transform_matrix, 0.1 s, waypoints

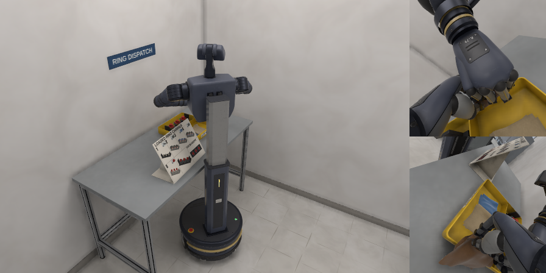R 502 -134 102, 21 -4 -98, -64 75 -17, 0, tips 15 40 125, 21 52 126, 6 51 127, -13 48 122, -28 49 109. L 555 -89 104, 8 -15 -99, -63 76 -17, 0, tips 15 -38 124, 21 -52 126, 5 -52 126, -13 -47 122, -28 -49 109. Base. Camera -1633 559 1246, 82 -26 -51, -30 -95 0
right matrix: -0.743 -0.636 0.208 0.502 -0.656 0.753 -0.042 -0.134 -0.130 -0.168 -0.977 0.102; gripper: 0.000; thumb: 0.015 0.040 0.125; index: 0.021 0.052 0.126; middle: 0.006 0.051 0.127; ring: -0.013 0.048 0.122; little: -0.028 0.049 0.109
left matrix: -0.772 -0.631 0.084 0.555 -0.635 0.758 -0.149 -0.089 0.030 -0.168 -0.985 0.104; gripper: 0.000; thumb: 0.015 -0.038 0.124; index: 0.021 -0.052 0.126; middle: 0.005 -0.052 0.126; ring: -0.013 -0.047 0.122; little: -0.028 -0.049 0.109
base: 0.000 0.000 0.000

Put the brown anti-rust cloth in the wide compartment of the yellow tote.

right matrix: -0.742 -0.634 0.215 0.490 -0.657 0.752 -0.050 -0.121 -0.130 -0.179 -0.975 0.097; thumb: 0.020 0.076 0.106; index: 0.019 0.029 0.116; middle: 0.005 0.037 0.119; little: -0.027 0.049 0.109
left matrix: -0.772 -0.630 0.086 0.544 -0.635 0.757 -0.155 -0.075 0.033 -0.174 -0.984 0.098; thumb: 0.020 -0.074 0.106; index: 0.019 -0.032 0.116; middle: 0.005 -0.042 0.120; little: -0.027 -0.049 0.109
